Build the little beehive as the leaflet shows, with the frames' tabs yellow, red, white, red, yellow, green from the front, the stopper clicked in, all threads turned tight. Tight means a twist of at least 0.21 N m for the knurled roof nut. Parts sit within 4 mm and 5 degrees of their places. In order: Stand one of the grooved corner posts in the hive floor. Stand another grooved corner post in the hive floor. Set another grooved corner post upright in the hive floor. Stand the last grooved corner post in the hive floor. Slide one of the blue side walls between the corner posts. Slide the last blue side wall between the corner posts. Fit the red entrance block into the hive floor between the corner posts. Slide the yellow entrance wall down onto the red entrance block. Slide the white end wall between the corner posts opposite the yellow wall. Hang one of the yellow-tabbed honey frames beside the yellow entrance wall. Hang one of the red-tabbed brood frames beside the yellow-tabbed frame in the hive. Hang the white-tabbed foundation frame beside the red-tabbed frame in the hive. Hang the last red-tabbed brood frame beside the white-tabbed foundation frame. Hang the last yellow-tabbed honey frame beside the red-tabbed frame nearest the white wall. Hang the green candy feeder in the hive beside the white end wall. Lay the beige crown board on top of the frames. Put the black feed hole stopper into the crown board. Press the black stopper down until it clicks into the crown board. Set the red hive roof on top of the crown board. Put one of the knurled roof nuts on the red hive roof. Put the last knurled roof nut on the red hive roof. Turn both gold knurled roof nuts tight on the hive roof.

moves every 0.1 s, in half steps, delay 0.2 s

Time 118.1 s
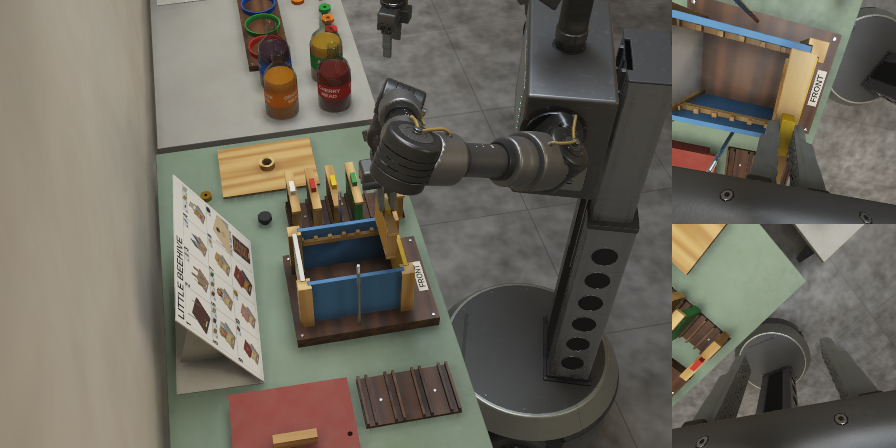C548 R523831702500600500534500594070e564744745 L513840569500600500598500517011e518750512

L499500498
L499510498500502500500
L499522498
L497528499
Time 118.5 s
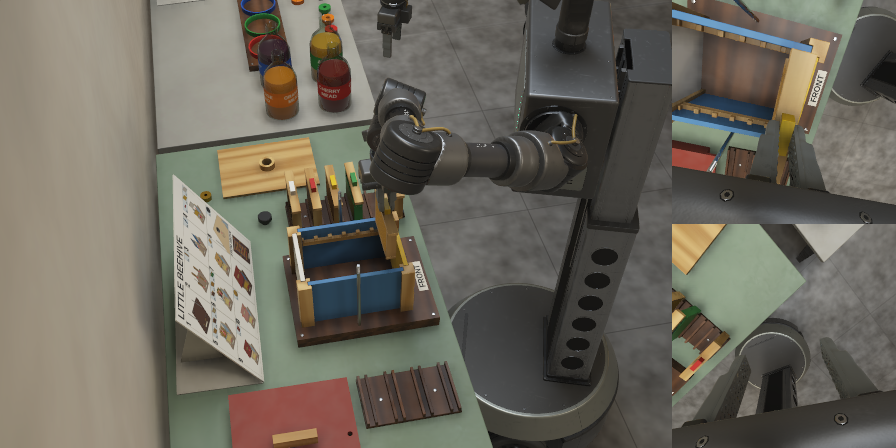C548 R523831702500600500534500594070e564744745 L513841569500600500599500517011e517751512

L500530500
L500542500
L502560499
L500572500
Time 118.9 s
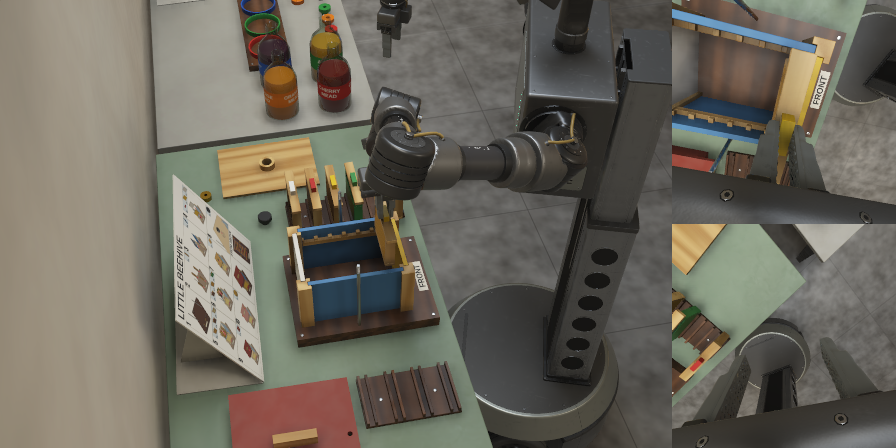C548 R523831702500600500534500594070e564744745 L513847569500600500599500517011e515754512

L500578500e475554512
L500566500e480544514
L502550499
L502538499
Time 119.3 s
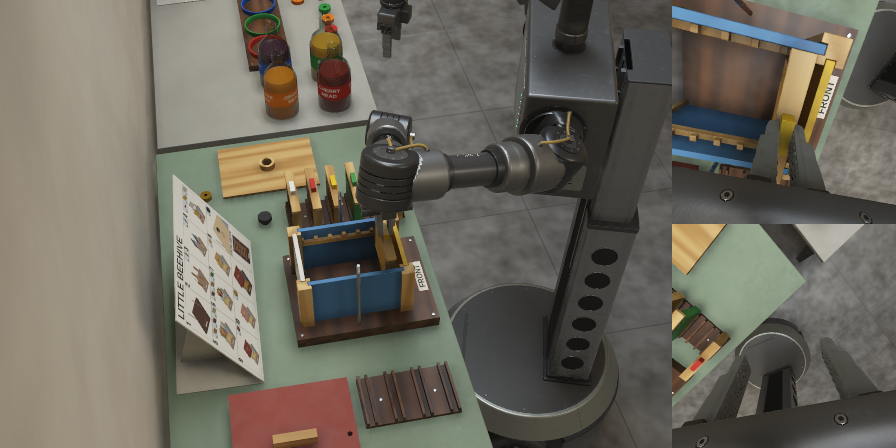C548 R523831702500600500534500594070e564744745 L513863569500600500599500516011e509767515

L502534499
L500532500
L500528500
L501518502
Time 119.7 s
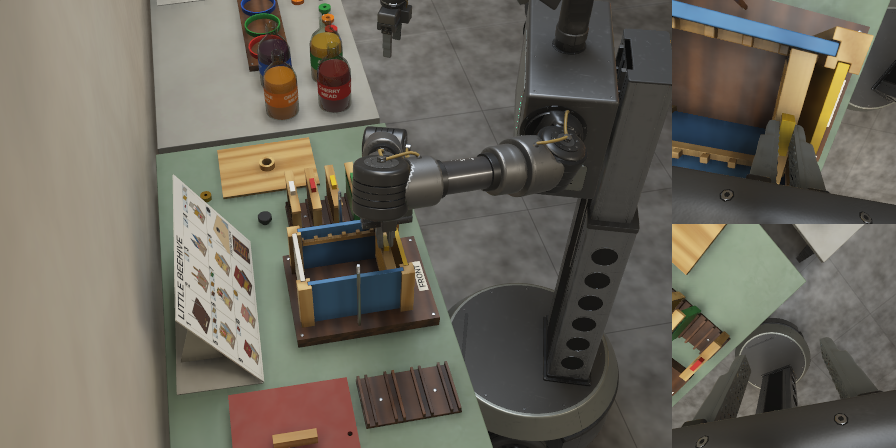C548 R523831702500600500534500594070e564744745 L513871569500600500599500516011e507773516

hold
hold
hold
L500500500500500500515
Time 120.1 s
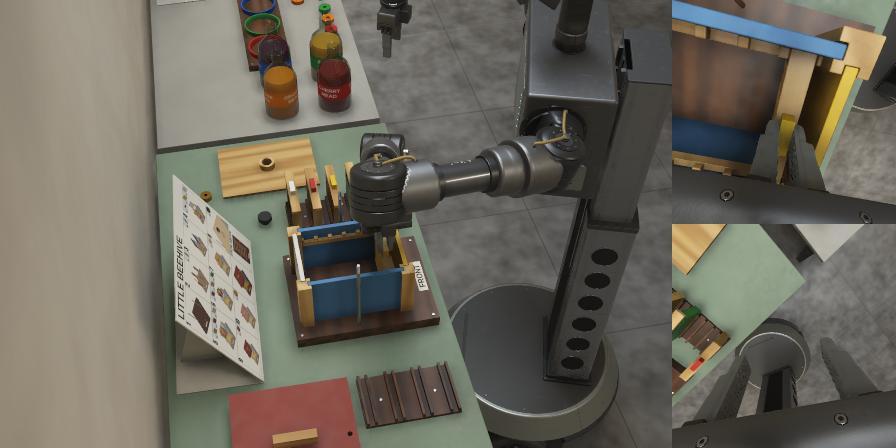C548 R523831702500600500534500594070e564744745 L513874569500600500599500517011e507775516

hold
hold
hold
L500496500
L501476502
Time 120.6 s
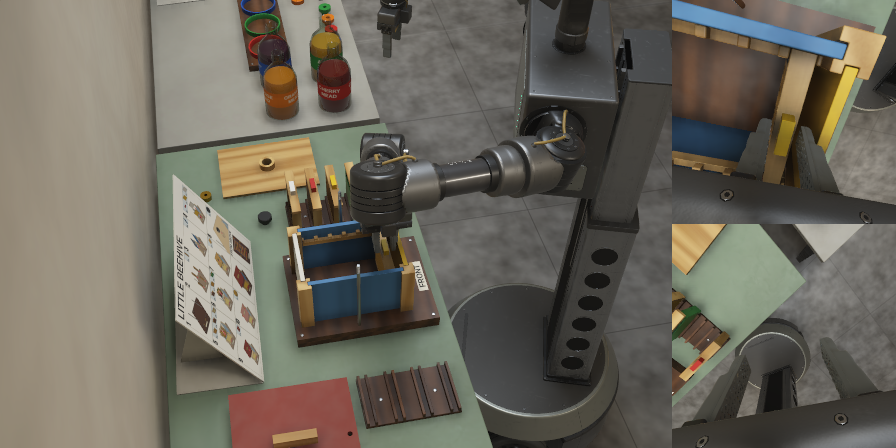C548 R523831702500600500534500594070e564744745 L513874569500600500599500517026e507775516

L503456512500500500514
L508450543
L510460575e482460578
L513476598e476472605
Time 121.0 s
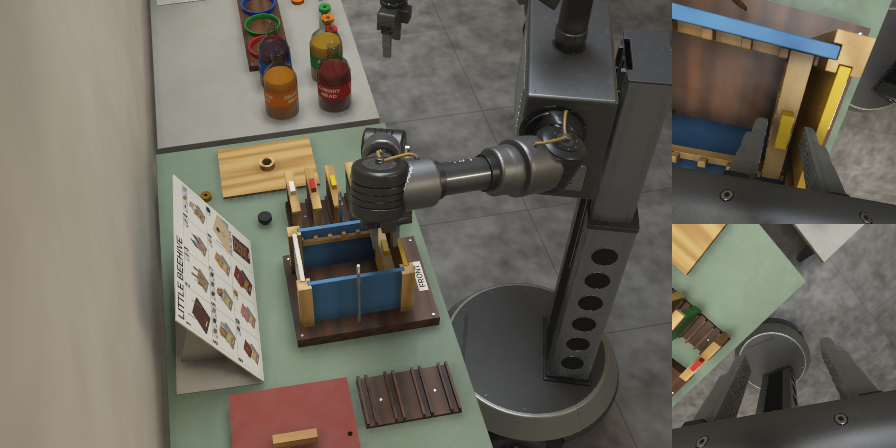C548 R523831702500600500534500594070e564744745 L513869570500600500599500517040e507772517

L513492609e477488616
L514504611e481502621
L516508610e486506618
L517512607e493512613
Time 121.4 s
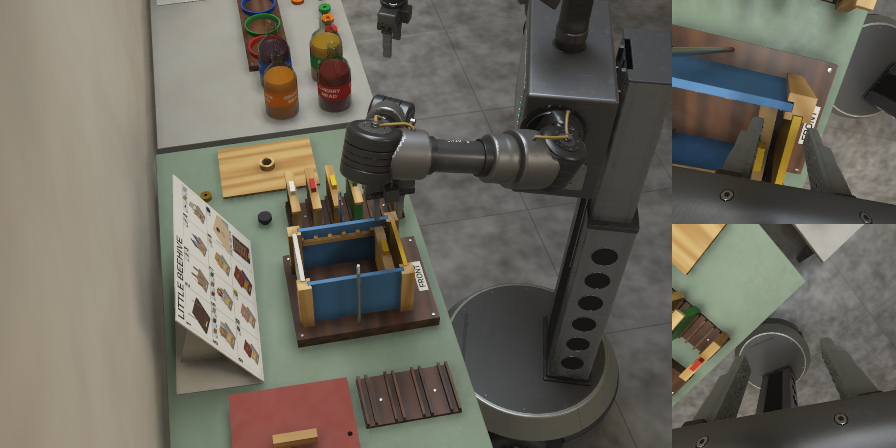C548 R523831703500600500534500594070e564744745 L516864591500600499599500517040e502766542

L515518608e499518612
L514524607e505522606
L514528607
L514528602
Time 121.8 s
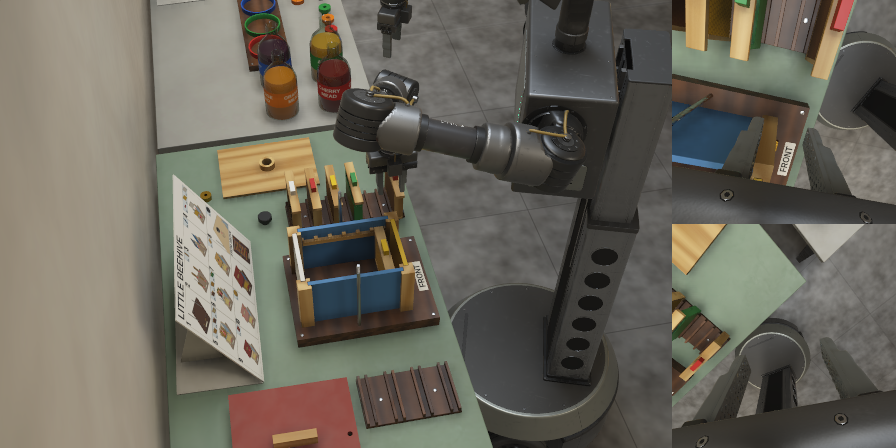C548 R523831702500600500534500594070e564744745 L518866611500600499599500517040e501768560

L514524596
L511520577
L508514556
L503506530
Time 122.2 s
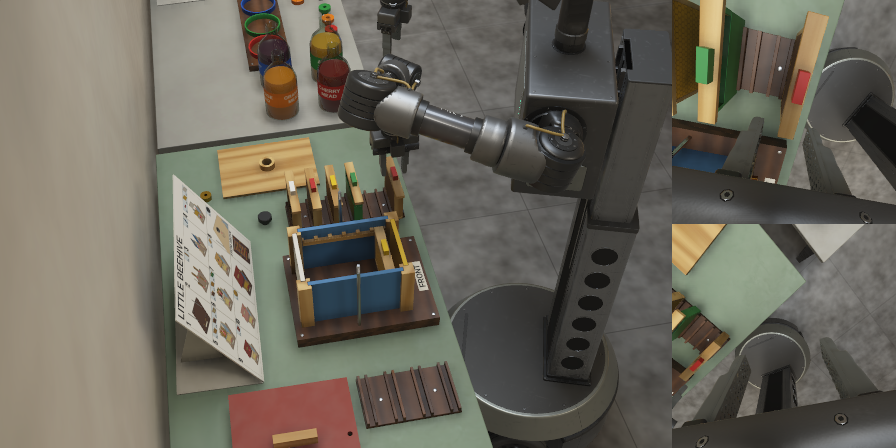C548 R523831702500600500534500594070e564744745 L521872634500600499599500517040e505775584

hold
hold
L499500498
L500504500
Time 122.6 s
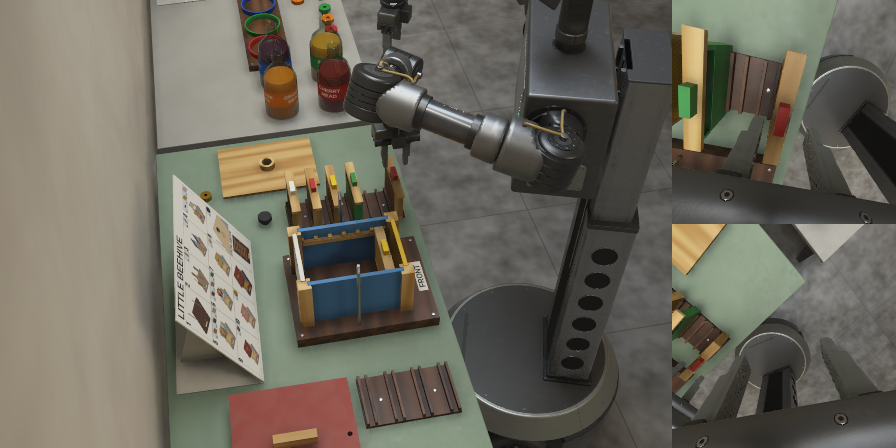C548 R523831702500600500534500594070e564744745 L522874640500600499599500517040e506777588

L499520498500498500500
L497534495
L497540495503498501500
L498536496e500520504
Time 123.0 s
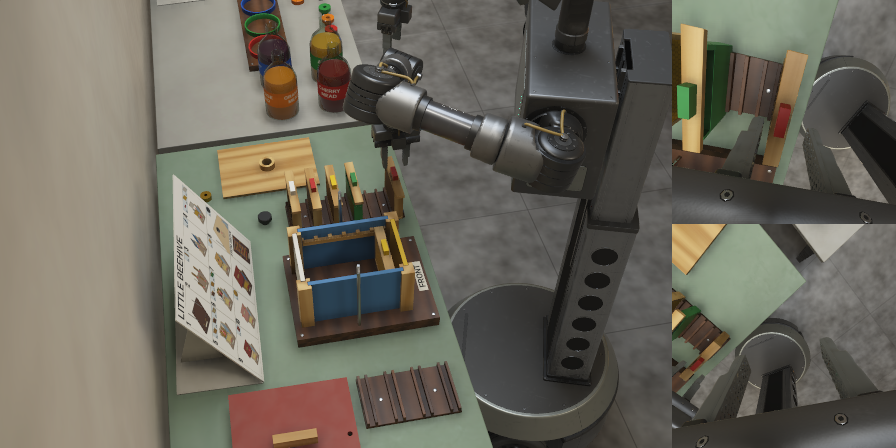C548 R523831702500600500534500594070e564744745 L522875639500600500599500517040e506778588

L499524498e500512504
L500512500
hold
hold
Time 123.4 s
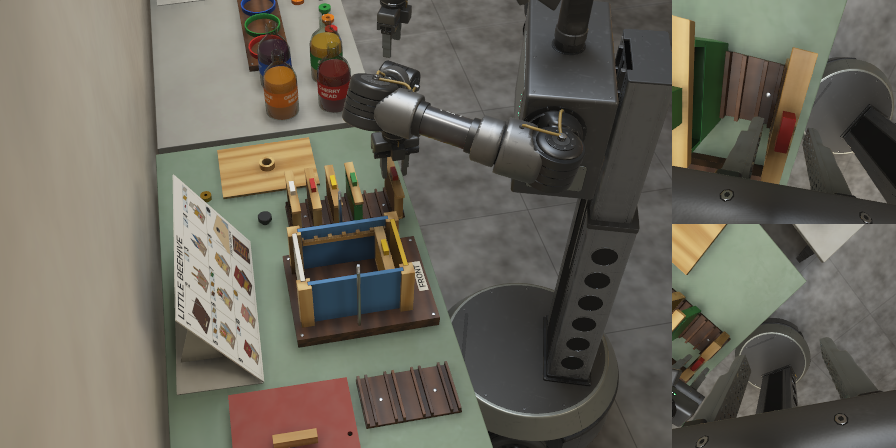C548 R523831702500600500534500594070e564744745 L521882639500600501598500518040e505783588

hold
L500498500500500500460
hold
L500500500
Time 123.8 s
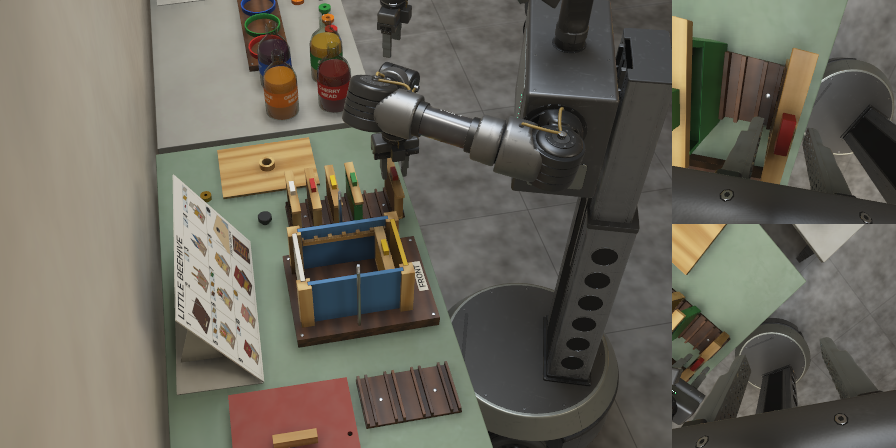C548 R523831702500600500534500594070e564744745 L522883639500600501598500518035e505783588

hold
hold
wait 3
L499478498
L499452494
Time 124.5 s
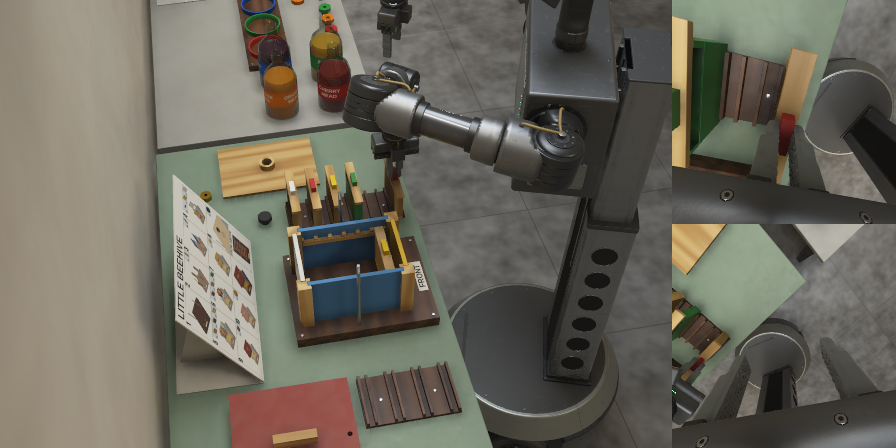C548 R523831702500600500534500594070e564744745 L522883639500600501598500518011e505783588

L496424482
L492410466
L489406450
L486410440e501424430
